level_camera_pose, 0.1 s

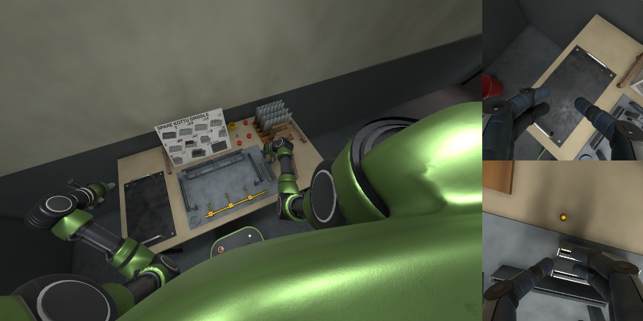R 173 924 519, -1 100 0, 69 0 -72, 22, tips 0 -20 145, 12 19 146, -12 19 146. L -555 647 186, -40 90 18, 53 7 85, 30, tips 0 24 146, 12 -23 147, -12 -23 147. Base. Camera 1003, 0 88 48, 100 0 0
R543731380499600500569500428022t500500500i500500500m500500500 L361662296460590518553507585030t500500500i500500500m500500500 B500500500

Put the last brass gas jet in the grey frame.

R553735388500600499561500421021 Li500500499m500500499
